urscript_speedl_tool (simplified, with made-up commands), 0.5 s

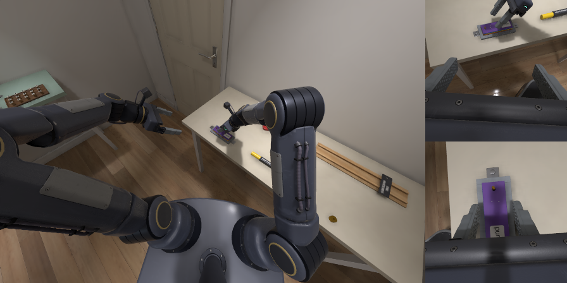R 58 624 520, -40 84 37, 67 -1 74, 47. L -166 450 406, 67 67 33, 46 -1 -89, 110. Base. Camera 683, 0 83 56, 100 0 0

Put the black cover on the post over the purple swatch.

right: speedl(in_tool([-0.156, 0.087, -0.169, -0.20, 0.01, 0.31]), a=5)
right: rq_move(146)
left: speedl(in_tool([0.001, 0.001, 0.000, 0.00, 0.00, 0.00]), a=5)
left: rq_move(0)
set_base([0.000, 0.000, 0.000])
